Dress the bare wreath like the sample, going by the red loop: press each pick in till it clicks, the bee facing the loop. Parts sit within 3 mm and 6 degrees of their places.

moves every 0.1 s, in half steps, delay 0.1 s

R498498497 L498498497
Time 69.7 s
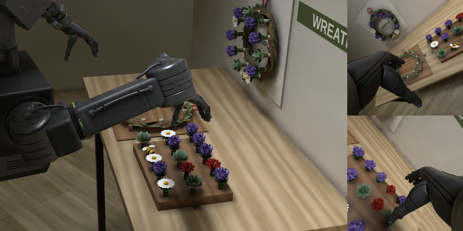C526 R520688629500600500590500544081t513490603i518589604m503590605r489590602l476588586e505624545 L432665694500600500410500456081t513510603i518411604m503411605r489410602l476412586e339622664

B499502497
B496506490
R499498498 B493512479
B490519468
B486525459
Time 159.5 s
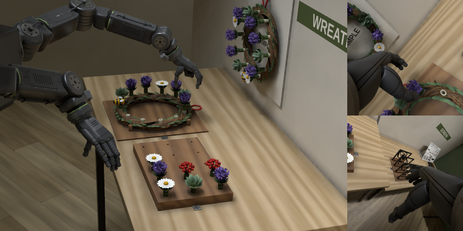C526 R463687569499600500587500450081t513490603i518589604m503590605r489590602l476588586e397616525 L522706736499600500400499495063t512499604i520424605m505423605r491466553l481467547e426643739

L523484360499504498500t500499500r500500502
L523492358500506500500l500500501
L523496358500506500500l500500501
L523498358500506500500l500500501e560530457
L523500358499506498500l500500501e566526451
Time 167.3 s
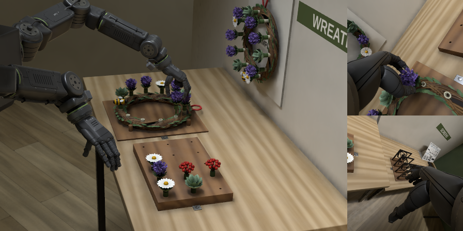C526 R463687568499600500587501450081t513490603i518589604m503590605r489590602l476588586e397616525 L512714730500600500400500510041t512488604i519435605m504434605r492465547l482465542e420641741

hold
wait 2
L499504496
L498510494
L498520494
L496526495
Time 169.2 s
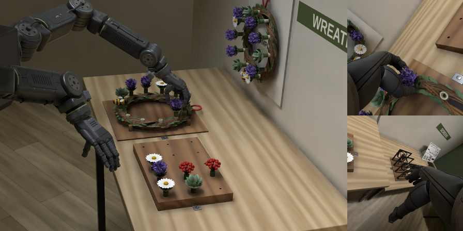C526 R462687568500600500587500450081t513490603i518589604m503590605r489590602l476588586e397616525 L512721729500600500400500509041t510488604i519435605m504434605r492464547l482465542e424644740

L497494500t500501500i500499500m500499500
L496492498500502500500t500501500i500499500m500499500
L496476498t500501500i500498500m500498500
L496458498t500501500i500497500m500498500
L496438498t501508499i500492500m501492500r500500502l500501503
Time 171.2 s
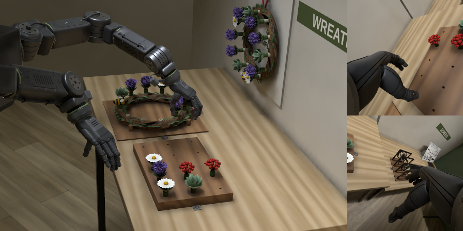C526 R463687568499600500587500450081t513490603i518589604m503590605r489590602l476588586e397615525 L519706671499600500403499523062t513498604i520424606m505424605r492466555l482467550e442652729

L509508356500510500500
L510510357500510500500
L510512357499510498500
L510516357499510498500
L509522358499508498500
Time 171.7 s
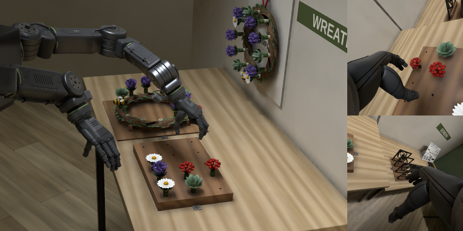C526 R463687568499600500587500450081t513490603i518589604m503590605r489590602l476588586e397615525 L522708642499600500405499530062t513498604i520424606m505424605r492466555l482467550e456659711

L508528361499508498500
L508536377
L506544398499504498500
L501558432e511524432
L498568464500502500500e502526456
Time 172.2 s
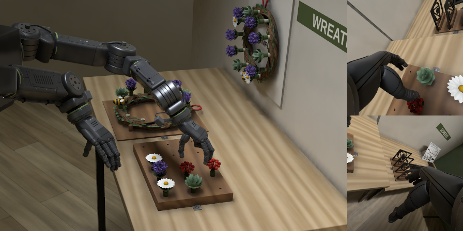C526 R463688568499600500587500450081t513490603i518589604m503590605r489590602l476588586e397615525 L524714616499600500406499535062t513498604i520424606m505424605r492466555l482467550e464665690

L496564485
L498552497
L498534501
hold
hold
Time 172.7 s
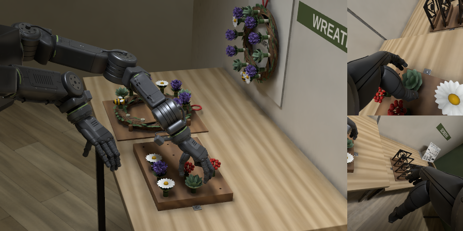C526 R463687568499600500587500450081t513490603i518589604m503590605r489590602l476588586e397615525 L525726611499600500406499535062t513498604i520424606m505424605r492466555l482467550e464670684

L497500500
hold
hold
L497500500t500493501i500504500m500505500
L497502500
Lt500494500i500504500m500505500
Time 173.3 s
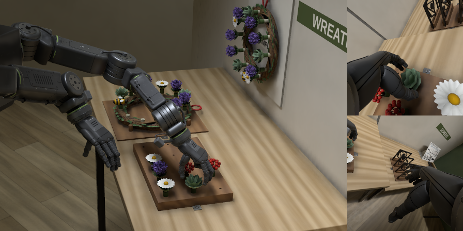C526 R463688568499600500587501450081t513490603i518589604m503590605r489590602l476588586e397615525 L525727611499600500406499535056t513495605i520426606m505427605r492466555l482467550e464670684

Li500504500m500505500
Lt500497500i500504500m500505500
Lt500496500i500504500m500505500
Lt499500500i500505500m500501500
L497496500t500501500i500505500
L497482500t500492499i499503499m500504499
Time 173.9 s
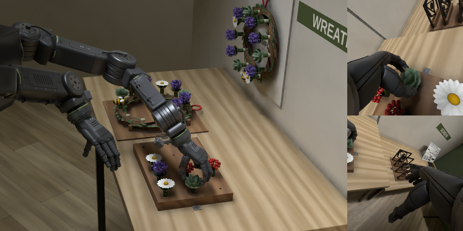C526 R463687568499600500587501450081t513490603i518589604m503590605r489590602l476588586e397615525 L525728611499600500406499535046t513491605i520432606m505432606r492466555l482467550e464670684

L498462501t502472494i499511498m500513496r500500498l501500499
L498430504t504456485i498519496m499521493l501500498
L497404510t505453481i498523494m499523492r500500497
L492390529t505453480i497526493m499525491l500500498
L484388552r500500498l500500498e498450557
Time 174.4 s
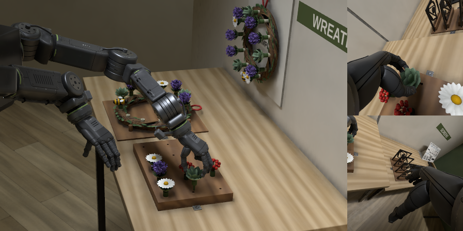C526 R463688568499600500587501450081t513490603i518589604m503590605r489590602l476588586e397615525 L525719612499600500406499535042t513487604i520433605m504434605r492466553l482467548e464667686

L478404581r500500498e487452580
L472422603t505453479r500500498l500500498
L470444620
L467464630i499526493r499500498l500499498
L465480634
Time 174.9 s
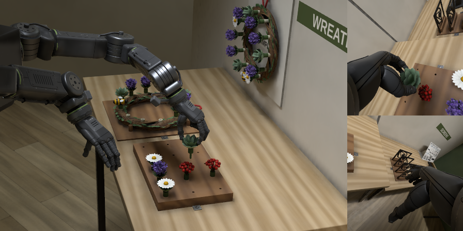C526 R463688568499600500587501450081t513490603i518589604m503590605r489590602l476588586e397615525 L521701627500600499406500535041t513488605i519434605m503435605r492466550l482467545e461658702

L465490636
L465498636r500499499l500499499
L465504636
L465510636
L465512636
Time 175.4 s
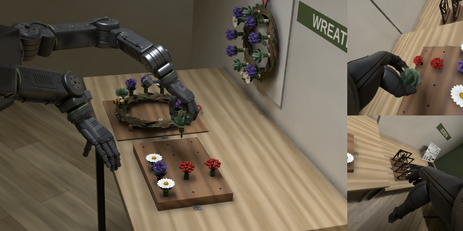C526 R463687568499600500587501450081t513490603i518589604m503590605r489590602l476588586e397615525 L514699654500600499406500535041t513488605i520434605m503435605r492466548l482465544e447653724

L465512634r500499499l500500499
L465512634
L465514634
L465516634502500499500
L465518634e425466534
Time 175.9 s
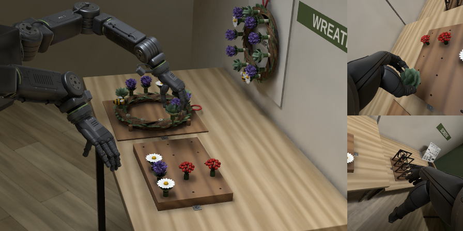C526 R463687568499600500587501450081t513490603i518589604m503590605r489590602l476588586e397616525 L508702682499600499407500536041t513488605i520434605m503435605r492465547l481465543e429645738

L467520632
L468526631500500500500
L469532628
L471538614
L475544596
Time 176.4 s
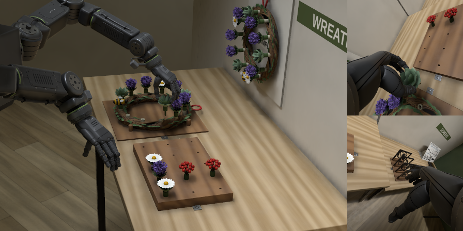C526 R463687568499600500587501450081t513490603i518589604m503590605r489590602l476588586e397615525 L501707708499600499407500536041t513488605i520434605m503435605r492465547l481465543e414638743

L481544564
L489540536t504453479r500499500
L494526515
hold
hold
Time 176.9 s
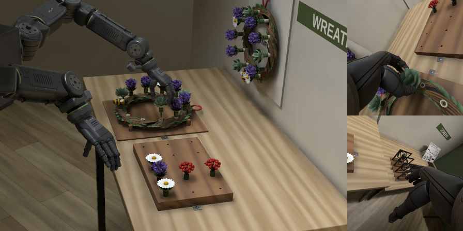C526 R463687569499600500587501450081t513490603i518589604m503590605r489590602l476588586e397615525 L498715721500600499407500536041t512488605i520434605m503435605r492464547l481465543e411638744

hold
hold
L496506498
L495514496
L495522496
L496526498
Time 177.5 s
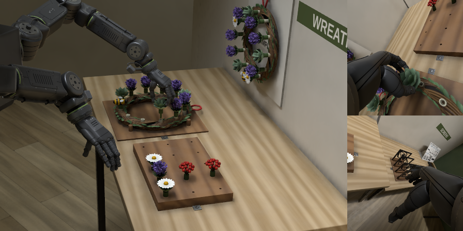C526 R463687568499600500587500450081t513490603i518589604m503590605r489590602l476588586e397615525 L498717722499600500407500536041t511488604i520434605m503435605r492464547l481465543e412638744

L496530498
L497530500
L497530500
L497528500
L496524498
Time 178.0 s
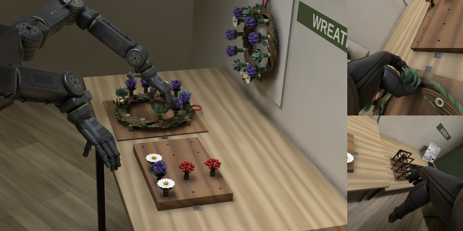C526 R463688568499600500587501450081t513490603i518589604m503590605r489590602l476588586e397615525 L498723721500600500407500536041t511488604i520434605m503435605r492464547l481465543e414640743

L496528498
hold
hold
hold
hold
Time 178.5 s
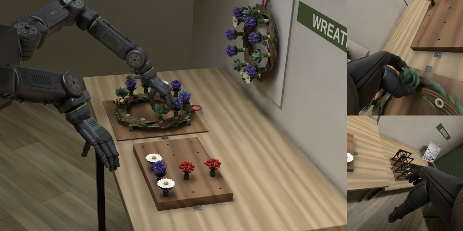C526 R462687568500600500587500450081t513490603i518589604m503590605r489590602l476588586e397616525 L498724721501600500406500535041t510488604i520434605m503435605r492464547l481465543e416640743

L496510498t503474494i499513498m501513497
L496498498t500499500i500500501m500500501
L496496498t500501500i500499500m500499500
L496492498t500501500i500499500m500499500
L494476499t500501500i500498500m500499500
L494458499t500501500i500497500m500498500
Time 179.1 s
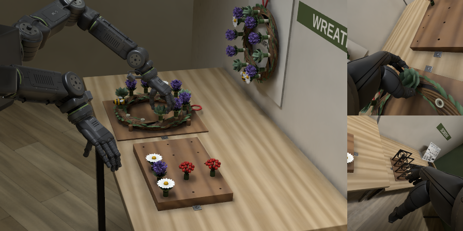C526 R463688569499600500587501450081t513490603i518589604m503590605r489590602l476588586e397616525 L498724721499600500407499536046t510491604i520432605m503433605r492464547l481465543e415640743

L495440496t502508500i500492500m501491500r500502502l500501503
L498430487t502509500i500490500m501489500r500503503
L498432461500504500500t502506500i500494500m502493500r500501505l501502505e487490502
L499440428500508500500i500499500m502499500r500500503l500500503e496496501
L498454397500514500500t501499500r500500502l500500503e515506496
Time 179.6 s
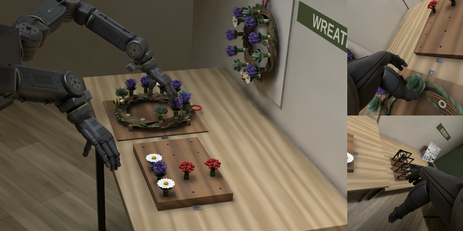C526 R463687568499600500587500450081t513490603i518589604m503590605r489590602l476588586e397615525 L498713719500600500407500536064t511499604i520422606m504422605r492466550l482466546e411637744

L498466374500518500500r500500502
L498476361500520500500
L499484356499522498500r500500502l501500501
L498490354499524498500r500500502
L497494352499526498500
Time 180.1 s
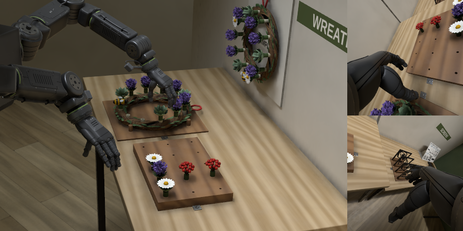C526 R463687568499600500587500450081t513490603i518589604m503590605r489590602l476588586e397615525 L498706696499600500412499547062t512498604i520423606m505424605r492466554l482467549e417639742

L497496352500526500500l500501501
L497498352500526500500
L497500352497526500500
L497502352497526500500
L498504354499524498500
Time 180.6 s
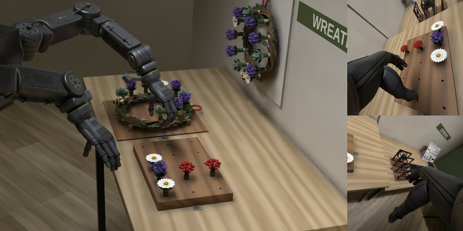C526 R463687568499600500587500450081t513490603i518589604m503590605r489590602l476588586e397615525 L499706666499600500421499562062t512498604i520423606m505424605r492466555l482467550e432647736

L498508354499524498500
L496514355499522498500e584544412
L497522360500520500500
L496532378500516500500
L497542402499512498500
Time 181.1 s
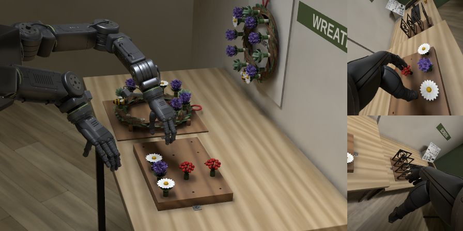C526 R463688568499600500587500450081t513490603i518589604m503590605r489590602l476588586e397615525 L499709637499600500433499574062t512498604i520423606m505424605r492466555l482467550e449657720

L496556438
L496568468
L496566488
L498556497500500500500
L497536500
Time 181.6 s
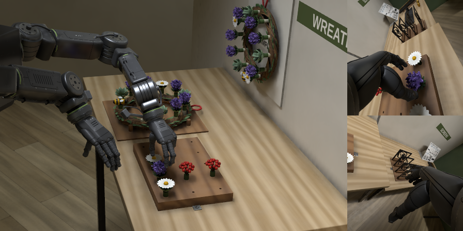C526 R463687568499600500587500450081t513490603i518589604m503590605r489590602l476588586e397615525 L499718624500600500437500577062t512498604i520423606m505424605r492466555l482467550e455664710

L497518500
hold
hold
hold
L497500500t500496500i500501500m500503500
L497504500t500494500i500503500m500505500
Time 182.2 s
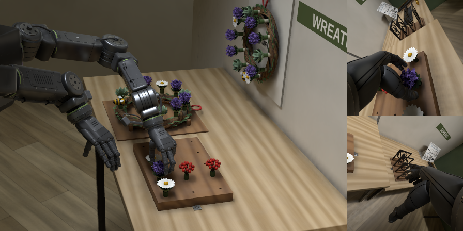C526 R463687568499600500587501450081t513490603i518589604m503590605r489590602l476588586e397615525 L499725624499600500437500577062t512498604i520423606m505424605r492466555l482467550e455666709

Li500503500m500505500
Lt500495500i500503500m500505500
Lt500495500i500503500m500505500
Lt500495500i500504500m500505500
Lt500495500m500505500
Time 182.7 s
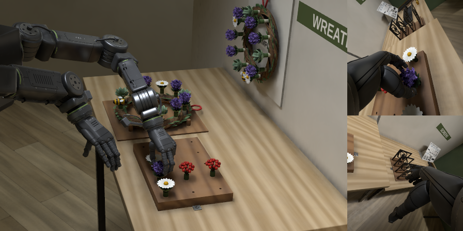C526 R463688568499600500587501450081t513490603i518589604m503590605r489590602l476588586e397615525 L499725624499600500437500577049t512491604i520427606m505431605r492466555l482467550e455666709

L497496500t500501500i500504500m500500499
L497480500i500504500
L498460501i500504500
L496428505t500499500i500500499
L495404514t501480498i500508499m500508499r500500499l500500499
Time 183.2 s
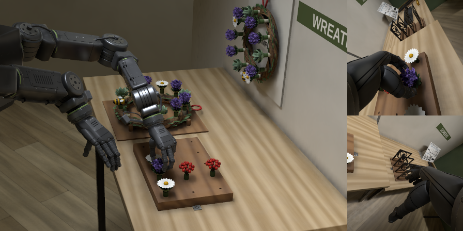C526 R463688568499600500587501450081t513490603i518589604m503590605r489590602l476588586e397615525 L499723624499600500437500577047t512491604i520432606m505432605r492466555l482467550e455665710

L490396540t503463490i499516497m499517496r500500497l501500498
L486402568t505453480i498524494m499523492
L480420600t505455481i498525494l501500498
L477440620t506455479i497528492m500525491r500500498l501500498
L475460634r500500498
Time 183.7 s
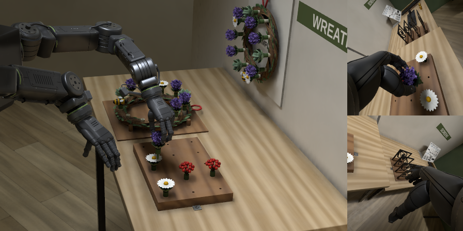C526 R463688568499600500587501450081t513490603i518589604m503590605r489590602l476588586e397615525 L497703636500600500437500577041t512486605i521433605m504433605r492466552l483467548e450657719

L474476639r500500498l500500498
L472488643
L472494643t505455479r500500498l500500498
L472500643
L472504643e402454546
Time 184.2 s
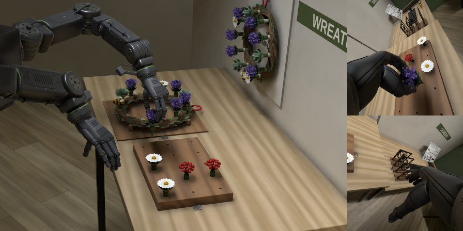C526 R463687568499600500587501450081t513490603i518589604m503590605r489590602l476588586e397615525 L492700664500600500437500577041t513487604i520433605m505434605r492466550l482467545e431646736

L472508643r499499498l500499499e408466537
L474510645e410472530
L472514643
L472518643
L473522640t504455479r500499499l500499499
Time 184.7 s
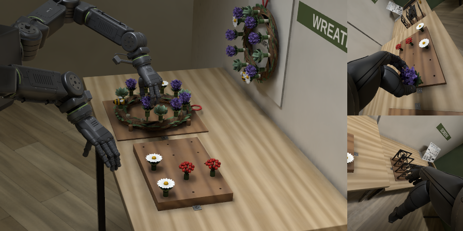C526 R463688568499600500587501450081t513490603i518589604m503590605r489590602l476588586e397616525 L487702693499600499437500577041t513487604i520433605m505434605r491466548l482466544e412638744

L475526636502502499500
L475534624
L479542606
L484544572
L491542542
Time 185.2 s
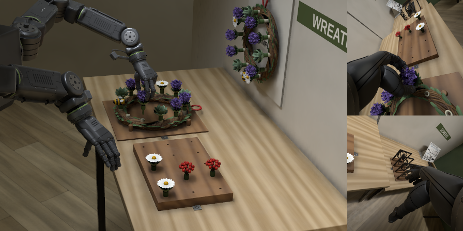C526 R463687569499600500587500450081t513490603i518589604m503590605r489590602l476588586e397616525 L482709718500600499437500578041t512487604i520433605m505434605r492465547l482465543e401638746

L495528516
L496516505
hold
hold
hold
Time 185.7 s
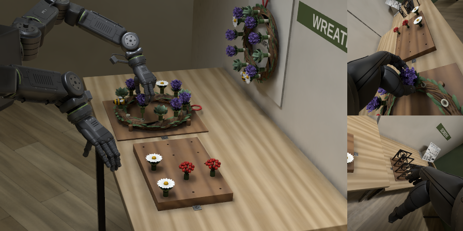C526 R463688568499600500587501450081t513490603i518589604m503590605r489590602l476588586e397616525 L482714722500600500437500578041t512487604i520433605m505434605r492465547l482465543e401640746

L498500501
L499502506
L499506506
L500510503
L498518501
L497524500
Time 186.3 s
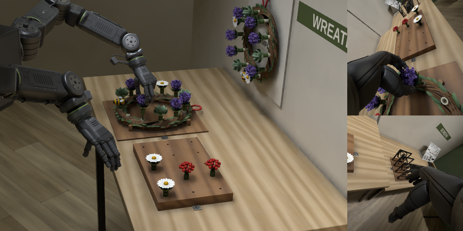C526 R463688568499600500587501450081t513490603i518589604m503590605r489590602l476588586e397616525 L482715723500600500437500578041t512487604i520433605m505434605r492465547l482465543e402640746

L496528498
L497530500
L497530500
L497528500
L497524500
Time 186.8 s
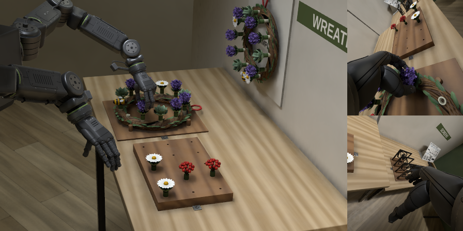C526 R463687568499600500587501450081t513490603i518589604m503590605r489590602l476588586e397616525 L482721723500600500437500578041t512487604i520433605m505434605r492465547l482465543e404642746

L497526500
L498526501t506454479i498526493m500524492r500499500
hold
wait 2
L498510504t504463488i498519496m499518495
L498496504t501487498i499507499m500506499
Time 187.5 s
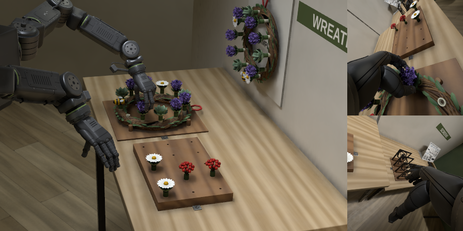C526 R462688568500600500587500450081t513490603i518589604m503590605r489590602l476588586e397616525 L482721722501600500437500577041t512487604i521434605m506434604r492464547l482465543e405643746

L498494504t500501500i500499500m500500501
L497492502t500501500m500499500
L497478502t499501500i500499500m500499500
L497460500t499502500i500498500m500498500
L496438498t500506499i499495500m500495500r500501501l500500501
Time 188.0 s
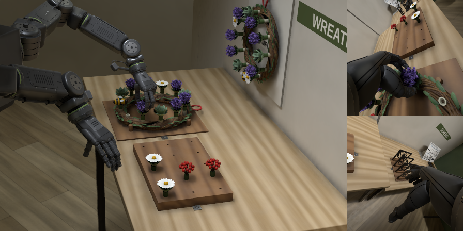C526 R463688569499600500587501450081t513490603i518589604m503590605r489590602l476588586e397616525 L482720723500600500437500578046t512490604i521431605m506432605r492464547l482465543e404642746

L497426492500498500500t500510499i499489500m500489500l501502502
L502428469500492500500t500508500i499492500m500492500r500502505l500501504
L505442444500484500500t500504500i499498500m500496500r500501504
L510460413500472500500t501500500m500501500l500500502
L514476392500462500500t501499500i500502500r500500502l500500501
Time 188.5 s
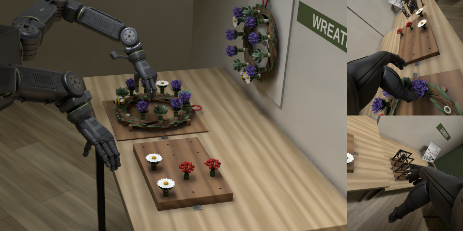C526 R463687569499600500587500450081t513490603i518589604m503590605r489590602l476588586e397616525 L483707717500600500433499574064t512499604i520422605m506422605r492466551l481467547e400638746

L514488382500454500500l500500501e539462488
L512498379497452500500r500500502
L511502382496452498500r500500502l501500501
L510506387496452498500l501500501
L512506393498450497500r500500502l500500501
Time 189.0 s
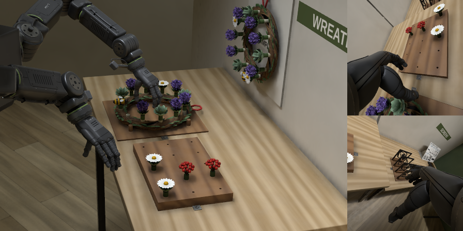C526 R463687568499600500587501450081t513490603i518589604m503590605r489590602l476588586e397616525 L486706695498600501414498550062t513498604i520424605m506424605r492466554l482467548e408631744

L515508396498448497500l500500501
L516508398499448496500l500500501
L516508398499448496500
L516510395499448496500
L515514396499450498500
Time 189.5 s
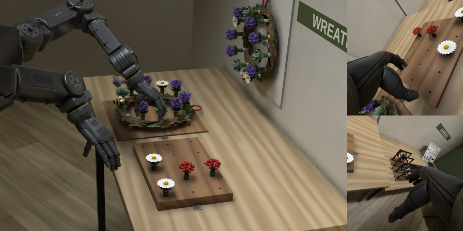C526 R463687568499600500587500450081t513490603i518589604m503590605r489590602l476588586e397616525 L489708674499600500402499518062t513498604i520424605m506424605r492466556l482467549e424642740

L510514410499458498500
L506512425499468498500
L504512439500476497500e561538444
L502512443500478500500e561514442
L503516440500478500500e571478432
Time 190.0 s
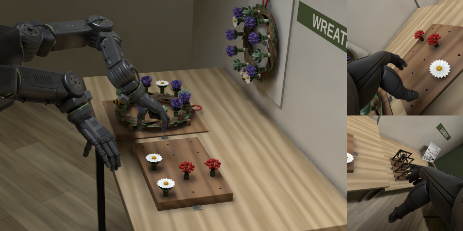C526 R463687568499600500587500450081t513490603i518589604m503590605r489590602l476588586e397616525 L492712658499600499400499492062t513498604i520424605m506424605r492466556l482467549e441655728

L507528422500474500500e591450402
L512540419502474499500e594442382
L512554436503478498500e577450390
L508560461503486498500e550474417
L502556483502492499500
